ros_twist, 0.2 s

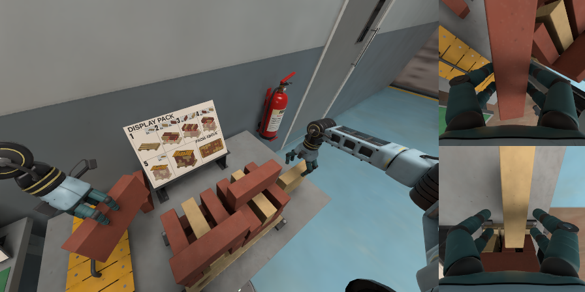R 522 -395 232, 0 0 -100, -87 -50 0, 66, tips 18 -41 131, 19 41 131, -19 41 131, -19 -41 131. L 309 301 367, -11 -35 -93, -27 -89 37, 44, tips 18 28 130, 19 -33 131, -19 -32 131, -19 28 130. Base. Camera 136 -3 779, 70 -5 -71, -7 -100 0

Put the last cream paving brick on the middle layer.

right_twist: {linear: {x: 0.000, y: 0.000, z: 0.000}, angular: {x: 0.00, y: 0.00, z: 0.00}}
right_gripper: {position: 0.066}
right_thumb: {thumb_x: 0.000, thumb_y: 0.000, thumb_z: 0.000}
right_index: {index_x: 0.000, index_y: 0.000, index_z: 0.000}
right_middle: {middle_x: 0.000, middle_y: 0.000, middle_z: 0.000}
right_ring: {ring_x: 0.000, ring_y: 0.000, ring_z: 0.000}
left_twist: {linear: {x: -0.081, y: -0.179, z: 0.005}, angular: {x: 0.00, y: 0.01, z: -0.73}}
left_gripper: {position: 0.029}
left_thumb: {thumb_x: 0.000, thumb_y: 0.000, thumb_z: 0.000}
left_index: {index_x: 0.000, index_y: 0.000, index_z: 0.000}
left_middle: {middle_x: 0.000, middle_y: 0.000, middle_z: 0.000}
left_ring: {ring_x: 0.000, ring_y: 0.000, ring_z: 0.000}
cmd_vel: {linear: {x: 0.000, y: 0.000}, angular: {z: 0.00}}
